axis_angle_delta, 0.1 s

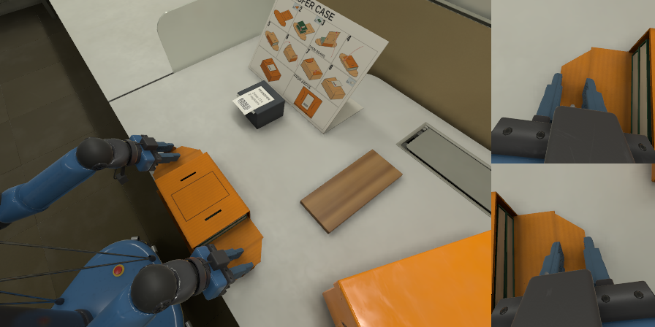R 502 -212 777, 72 -8 -69, 1 -99 12, 31. L 497 173 777, 72 10 -69, 2 -99 -12, 31. Base. Camera 456 -336 1416, 27 46 -85, 83 -55 -3

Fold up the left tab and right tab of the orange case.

right position: 0.1 0.5 -0.8; rotation: 0.99 0.13 0.03 7.8; gripper: 2.9
left position: 0.2 -0.4 -0.7; rotation: -0.99 0.12 -0.07 7.8; gripper: 3.0
